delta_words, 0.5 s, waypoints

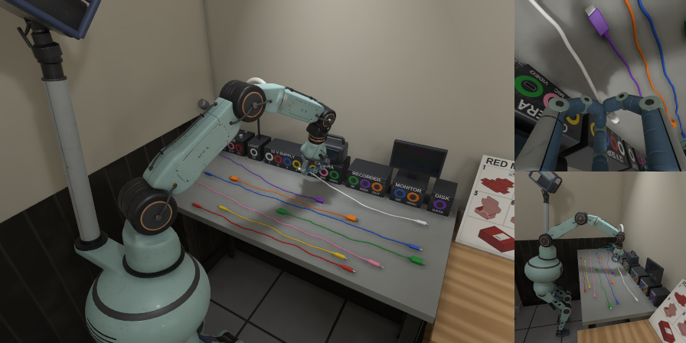R 171 714 1083, -13 99 8, -98 -14 15, 0, tips 0 -2 131, 10 7 131, -7 4 131. Base. Camera 786, -2 54 84, 100 4 0

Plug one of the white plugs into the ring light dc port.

R up 18 tipaway 0 open 12t500515486i478486479m521488480 B500500500
